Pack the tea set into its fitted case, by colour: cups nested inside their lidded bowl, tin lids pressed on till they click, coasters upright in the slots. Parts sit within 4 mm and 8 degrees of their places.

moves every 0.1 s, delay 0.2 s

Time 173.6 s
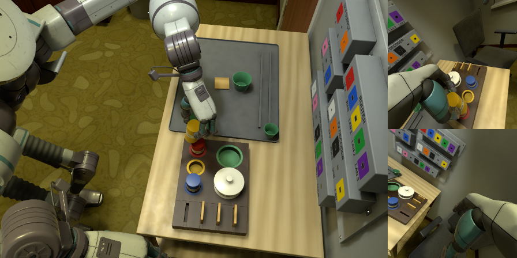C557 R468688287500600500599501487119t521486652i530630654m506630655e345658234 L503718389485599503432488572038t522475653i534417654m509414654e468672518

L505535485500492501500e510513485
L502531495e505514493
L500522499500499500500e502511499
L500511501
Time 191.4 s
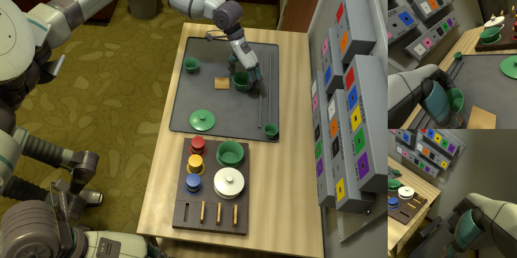C557 R468688287500600500599500487119t521486652i530630654m506630655e345658233 L549752471500600500429500571071t522490653i534399654m509398655e438691552

Lm500503499
Li500506500m500506499
L500498500
L500493500
L500485498
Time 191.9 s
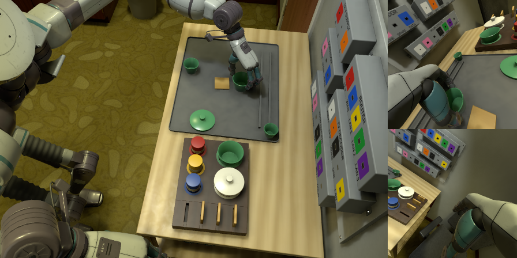C557 R468688287500600500599500487119t521486652i530630654m506630655e345658233 L549752471500600500429500571069t521488653i534400655m509397654e438691552

L499476492e503490498
L497471484e504486497
L494473470
L491480458
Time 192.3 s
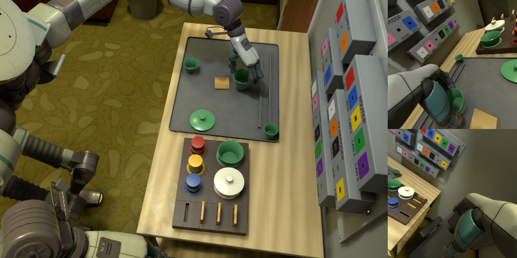C557 R468688288500600500599500487119t521486652i530630654m506630655e345658233 L549746469500600500429500571068t521488653i534400655m509398654e438688552

L489488451
L489493447e521492483
L489495446e521490482
L489495446e523492479
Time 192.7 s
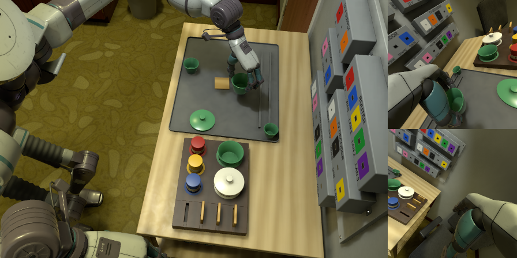C557 R468688287500600500599500487119t521486652i530630654m506630655e344658233 L545737452500600500429500571068t521488653i534400655m509398654e444685547

L489495446t501490499i499505499e524494477
L488497446e524495476
L488496446e524493474
L489495446e525494471
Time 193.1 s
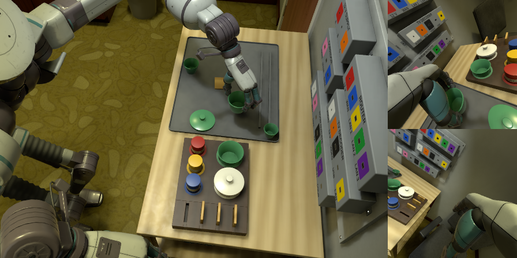C557 R468688287500600500599500487119t521486652i530630654m506630655e345658233 L541735429500600500429500571068t521488653i534401655m509398654e454681538

L489495446e525494469
L489497447e524494468
L490498453e521493469
L492503461e517498474
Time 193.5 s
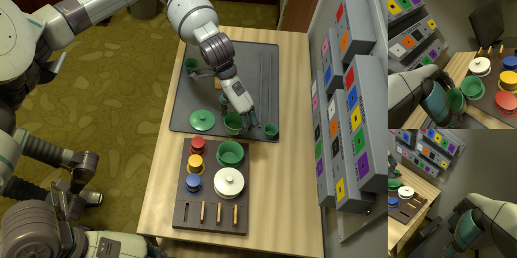C557 R468688288500600500599501487119t521486652i530630654m506630655e345658233 L535733405500600500429500571068t522488653i534401654m509398654e465678525

L495515476e511504483
L497528490
L500528498
L500523500
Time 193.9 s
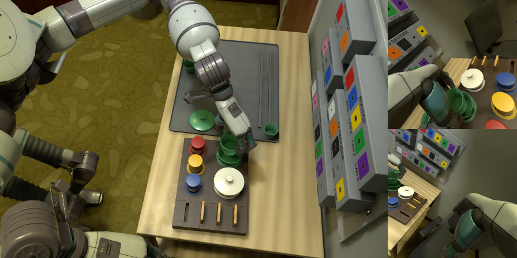C557 R468688287500600500599500487119t521486652i530630654m506630655e345658233 L532735388500600501429500571068t522488653i534401654m509398654e472677514

L500511500
hold
hold
hold
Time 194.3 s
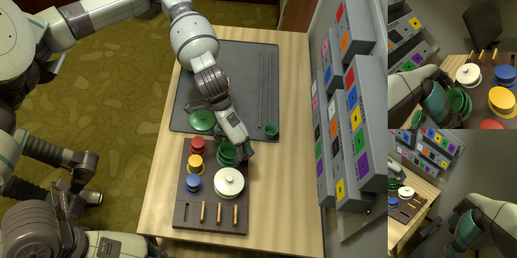C557 R468688288500600500599500487119t521486652i530630654m506630655e345658233 L532745387500600500429500571068t522488653i534401654m509398654e473682514

Lt499508499i500494500m500495500
hold
Lt498509500i500494500m501494501
L500500500t498507500i499494500m500494501
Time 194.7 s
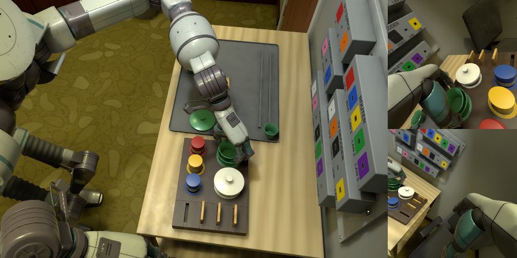C557 R468688287500600500599500487119t521486652i530630654m506630655e344658233 L532745387500600500429500571073t521491653i534398654m509397654e473682514

Lt499502500i498496500m498495500
Lt500499500i498497500
Li498498500m498498499
Lt500498501i498499501m498499500
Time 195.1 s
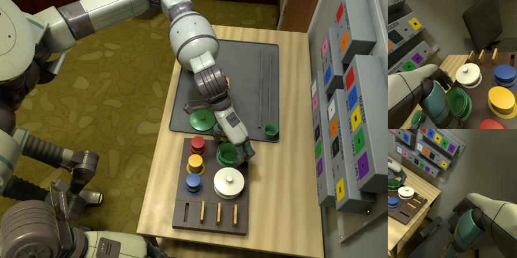C557 R468688287500600500599500487119t521486652i530630654m506630655e345658233 L532745387500600500429500571087t520498653i533392654m508389655e473682514

hold
Li499500500
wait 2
L500493501t502501500i503499500m503500500
L498486505t502497500i503501500m503502500
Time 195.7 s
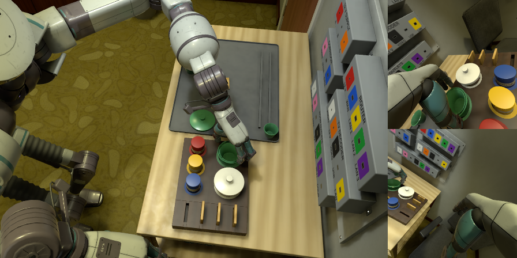C557 R468688287500600500599500487119t521486652i530630654m506630655e345658233 L532745387500600500429500571086t520496653i530390655m506388655e473682514

L494487517t501500500i503499500m503501500e490492515
L490494531i501501500e482495527
L487498542t500500499i500499500e475501536
L486499548t500499500e470501539
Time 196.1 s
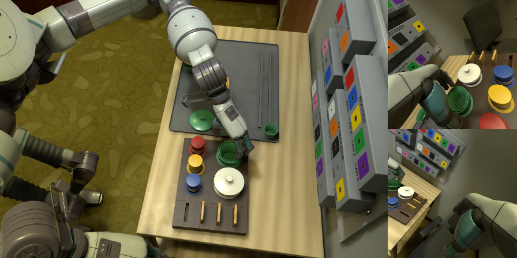C557 R468688287500600501599500487119t521486652i530630654m506630655e345659233 L531741390500600500429500571084t521494653i533391655m509389655e471680517

L485501549t500499500
L484501548
L484504549
L485503549e462505534
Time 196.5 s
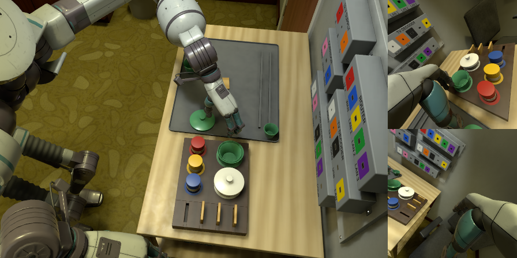C557 R468688288500600501599500487119t521486652i530630654m506630655e345659233 L524740413501600500429501571084t521494653i533390655m509389655e458681534

L485503549e461502531
L485503549
L484503549
L484504549
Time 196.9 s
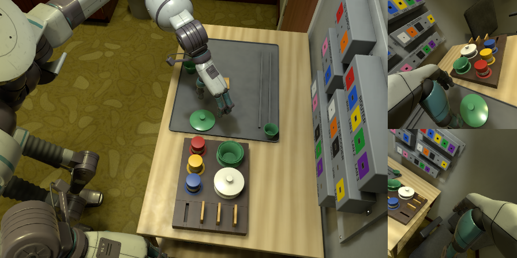C557 R468688288500600501599500487119t521486652i530630654m506630655e345659233 L518741432501600500429501571084t521494653i533390655m509389655e441684549

L485503548
L486503548
L485503549
L485504549
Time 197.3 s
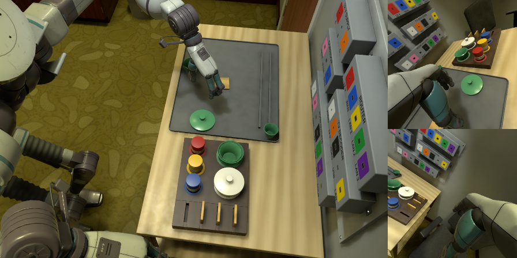C557 R468688288500600501599500487119t521486652i530630654m506630655e345659233 L511743454501600500429501571084t521494653i533390655m509389655e421687561

L485504549
L485505548
L486505545
L488506539
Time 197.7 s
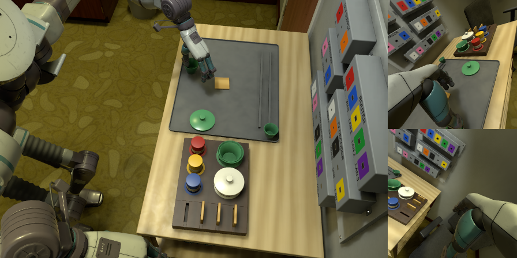C557 R468688288500600501599500487119t521486652i530630654m506630655e345659233 L504745478501600500429501571084t521494653i533390655m509389655e401690569

L492508527
L496510514
L499507505
hold
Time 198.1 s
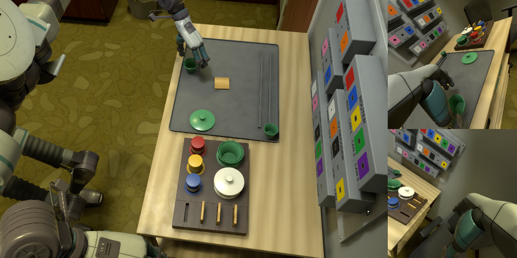C557 R468688288500600501599500487119t521486652i530630654m506630655e345659233 L499747492500600500429500571084t521494653i533390655m509389655e387691572

hold
hold
L500505500t500497500i500503500m500503500
L500510499500501501500t500495500i500505500m500505500
L500510499
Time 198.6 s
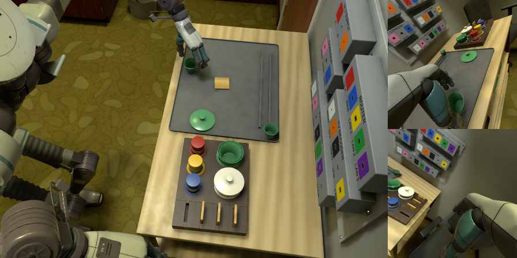C557 R468688287500600500599500487119t521486652i530630654m506630655e345659233 L499749493500600500429500571084t521494653i533390655m509389655e386691572

L501508500t500496500i500505500m500505500
L500505501t500496500i500505500m500505500
Lt500496500i500505500m500505500
Lt500496500i500505500m500505500
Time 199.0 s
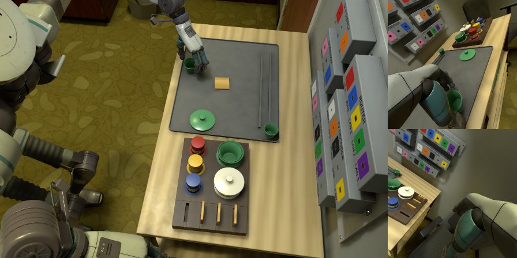C557 R468688287500600500599500487119t521486652i530630654m506630655e345659233 L499753493499600500430499571075t521490653i533395655m509394655e387691572

Lt500496500i500505500m500505500
Lt500496500i500505500m500505500
Lt500496500i501505500m500506500
Lt500496500i501505500m500506500
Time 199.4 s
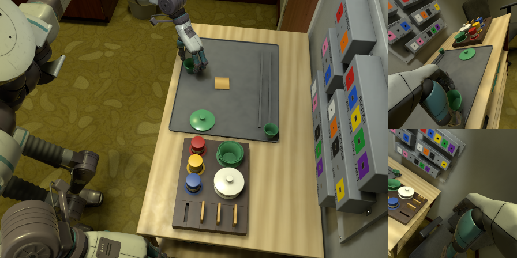C557 R468688287500600500599500487119t521486652i530630654m506630655e345659233 L499753493499600500430499571064t522485653i533401655m509400655e387691572

Lt500501500i500505500m500500499
Li500505500
Lt500498500i500501500m500502499
Lt500493500i500501500m500505500
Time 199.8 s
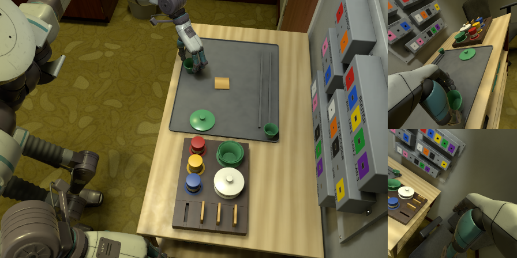C557 R468688287500600500599500487119t521486652i530630654m506630655e345659233 L499753493499600500430499571058t522484653i534406655m509404655e387691572

Lt500489499i499502499m500506499
L500499500t501488499i499503499
L500493500i499504499m500506499
L501486499
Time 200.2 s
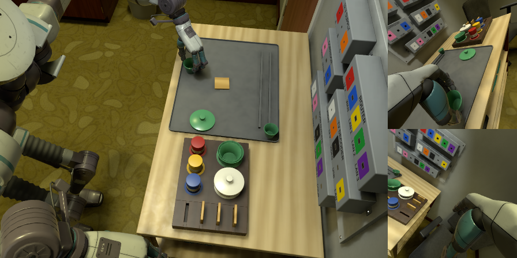C557 R468688287500600500599500487119t521486652i530630654m506630655e345659233 L499753493499600500430499571057t521484653i534408655m509405655e387691572

L501476496t500490499
L503468492
L506463482501500500500
L509464471
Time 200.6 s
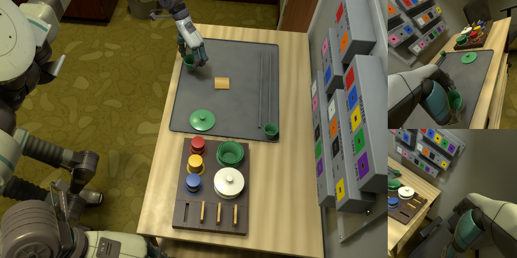C557 R468688288500600500599500487119t521486652i530630654m506630655e345659233 L499745492499600500430499571056t522483653i533408654m509405655e387690572

L512470461
Re501501500 L514478455e541490490
L515485452
L517487447
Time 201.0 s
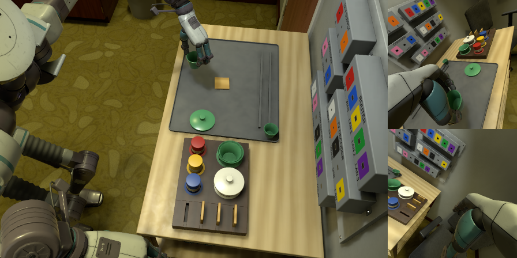C557 R468688288500600500599500487119t521486652i530630654m506630655e345658233 L503732481499600501430499571056t522483653i533407654m509405655e398689570

L517493447
L516498450e545491480
L516500450e543489479
L515500450e543490475
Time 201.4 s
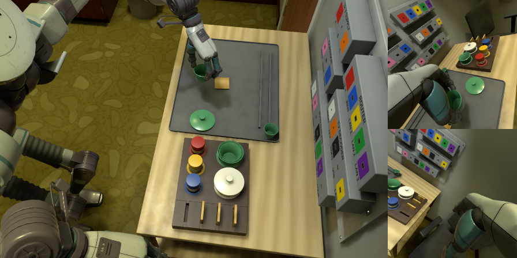C557 R468688287500600500599500487119t521486652i530630654m506630655e345658233 L511727457499600501430498571056t522483653i533407654m509405655e418684563

L516500450e543492472
L516500450e542492470
L516500450e541493467
L516501450e539493466
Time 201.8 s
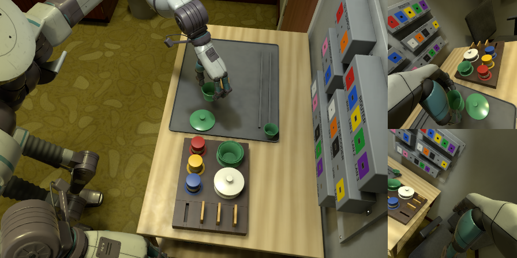C557 R468688288500600500599500487119t521486652i530630654m506630655e345658233 L517727434499600501430498571056t522483653i533407654m509405655e438680551

L515502450e536494466
L515503451e535495463
L516505451e534496460
L516507451e532498459
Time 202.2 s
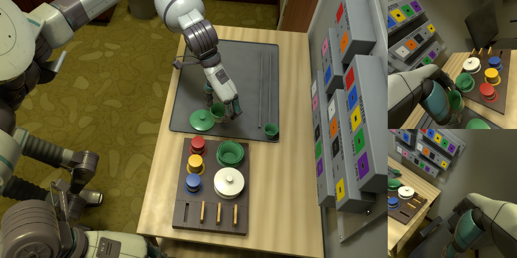C557 R468688287500600500599501487119t521486652i530630654m506630655e345658233 L524727412499600501430498571056t522483653i533407654m509405655e455676536

L514511455
L511516463
L508524477
L504530490e507513491
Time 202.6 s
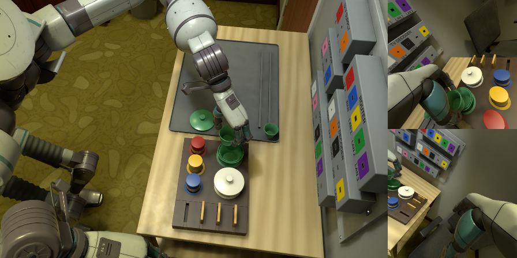C557 R468688287500600500599501487119t521486652i530630654m506630655e345658233 L530731394499600501430498571056t522483653i533407654m509405655e469676518

L501528498e502511499
L500520501t499490499i500504500m500507499e500510502
L500510501e500504500
Le500501500
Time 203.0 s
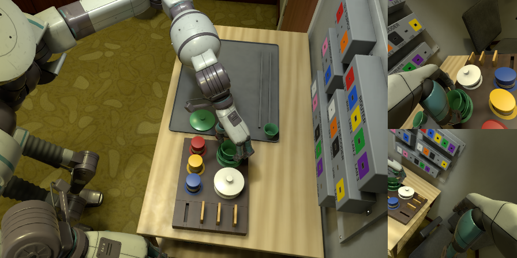C557 R468688288500600500599501487119t521486652i530630654m506630655e345659233 L532742387499600501430499571056t522483653i533407654m509405655e473681513

hold
hold
Lt497508499i500495500m500496500
Lt497509500i500494501m501495501
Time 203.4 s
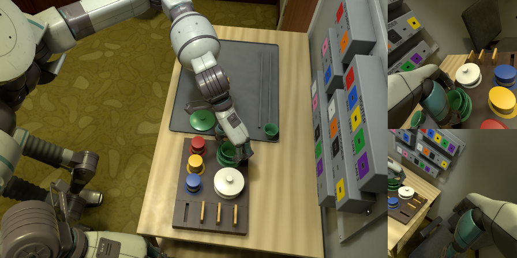C557 R468688287500600500599500487119t521486652i530630654m506630655e345659233 L532745387499600501430499571056t521483653i534408655m509405655e473682513

Lt498509499m501494501
Lt499507499i499494500m500495500
Lt499504500i498497500m498497500
Lt500501500i498497499m498497499
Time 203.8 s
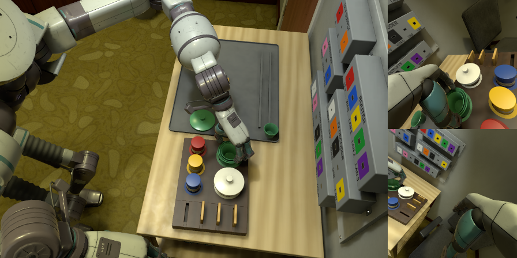C557 R468688287500600500599500487119t521486652i530630654m506630655e345659233 L532745387500600501430499571070t519491653i534402656m510400656e473682513

Li498497499m498497499
Lt500498500m498497499
Li499498500m498496500
Li499499500
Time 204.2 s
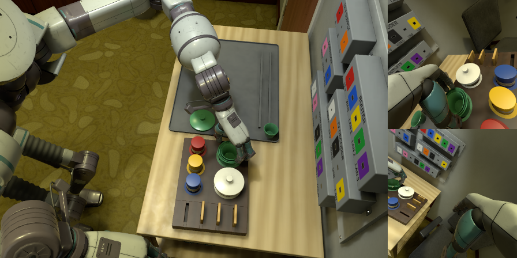C557 R468688287500600500599500487119t521486652i530630654m506630655e345659233 L532745387499600501430499571076t518493653i531398655m508396655e473682513

hold
hold
L501492501t503496501i503499500m503502500
L505486504i503500500m503501500
L517488512t503492500i503502500m502502499
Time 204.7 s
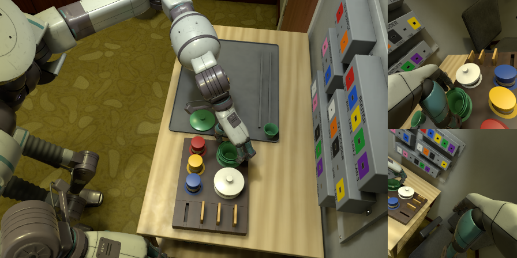C557 R468688287500600500599500487119t521486652i530630654m506630655e345659233 L532745387499600501430499571077t518492653i530396654m506393655e473682513

L529496520t501500500i501500500m501500500
L539504526t501500500m500501500e498504504
L544508530t500502500e499504502
L546509531m500501500
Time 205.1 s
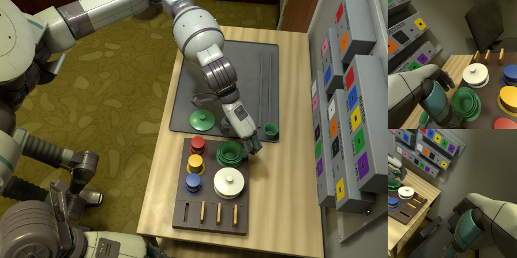C557 R468688287500600501599500487119t521486652i530630654m506630655e345659233 L539740392499600501430499571070t521486653i534397654m509395654e472681514

L545510531
L543511529
L538511526499499499500e503508496
L526512518
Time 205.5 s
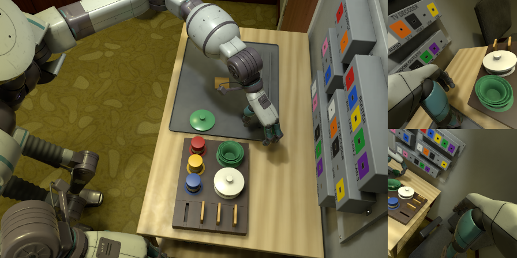C557 R468688287500600500599500487119t521486652i530630654m506630655e345659233 L558744405499600501430499571072t521488653i534396655m509395655e472685514

L514513510
L505508503
hold
hold
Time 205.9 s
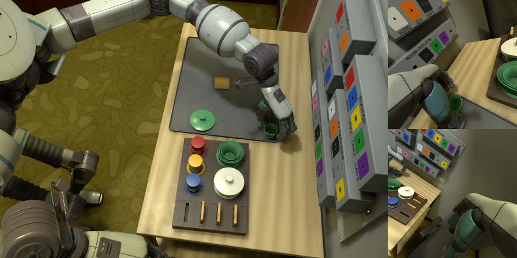C557 R468688288500600500599500487119t521486652i530630654m506630655e345659233 L571750413499600500429499571072t521488653i534396655m509395655e473689513

hold
hold
L500505499501500500500t500496500i500504500m500504500
L500510498t500495500i500505500m500505500
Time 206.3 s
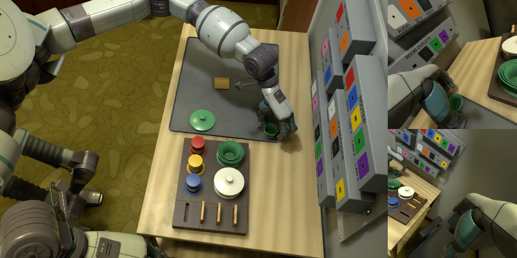C557 R468688287500600500599500487119t521486652i530630654m506630655e345659233 L571750413499600500429500571072t521488653i534396655m509395655e473689513

L500512499t500495500i500505500m500505500
L500509500t500496500i500505500m500505500
L500505500t500496500i500505500m500505500
Lt500496500i500505500m500505500
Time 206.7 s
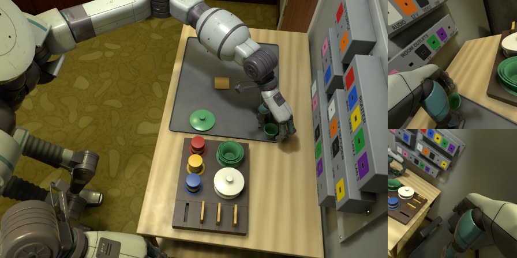C557 R468688287500600500599500487119t521486652i530630654m506630655e345659233 L571754413499600501429499571064t521484653i534401655m509400655e474690512

Lt500496500i500505500m500505500
Lt500496500i500505500m500505500
Lt500496500i500505500m500505500
Lt500496500i500505500m500505500
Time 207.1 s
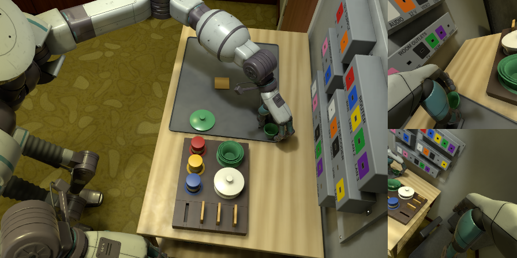C557 R468688287500600500599500487119t521486652i530630654m506630655e345659233 L571755413499600501429499571054t522480653i534406655m509406655e474691512

Lt500496500i500505500m500501500
Lt500501500i500505500
Lt500499500i501500500m500501500
Lt500496499i500501499m500503499
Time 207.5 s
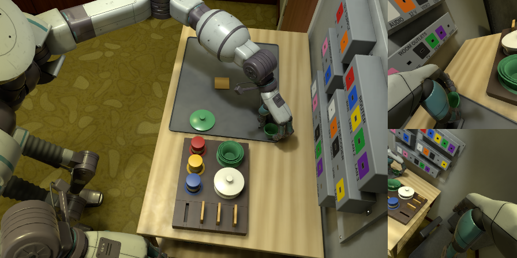C557 R468688287500600500599500487119t521486652i530630654m506630655e345659233 L571755413499600501429499571046t522477653i534412655m509410655e474691512

Lt500490499i499502499m500505499
Lt500489498i499504499
L500499500m500505499
L500494500m500506499
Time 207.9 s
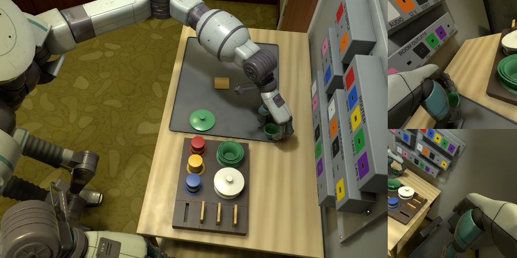C557 R468688287500600500599500487119t521486652i530630654m506630655e345659233 L571755413499600501429499571045t522477653i534413654m509410655e474691512

L500487500t501491499i500505499
L498477499m500506498
L496470497e499483501
L490465493
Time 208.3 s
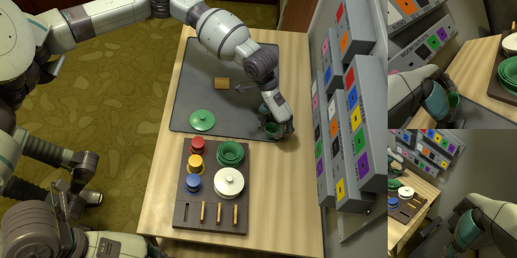C557 R468688287500600500599500487119t521486652i530630654m506630655e345659233 L571752413500600500429499571044t522476653i534413654m509410655e474690512

L482465488
L473473482
L466483477
L462492473e497489503
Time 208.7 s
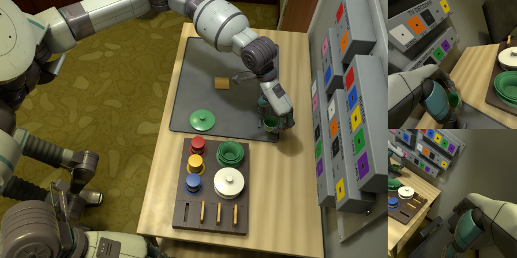C557 R468688287500600500599500487119t521486652i530630654m506630655e345659233 L566738410500600500429500571044t522476653i534414654m509411654e473683513

L459498472e499490500
L458500472e499492500
L459500473
L464502476
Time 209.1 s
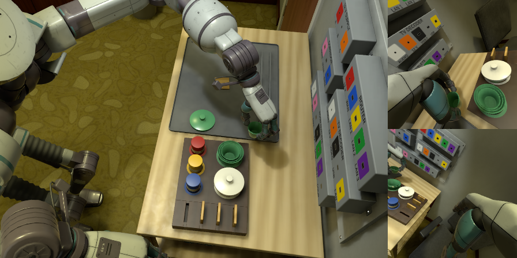C557 R468688287500600501599500487119t521486652i530630654m506630655e345659233 L550733399500600501429500571044t522476653i534414654m509411654e472678515

L470507480
L481516486
L491524493e503509497
L498525498e502507498
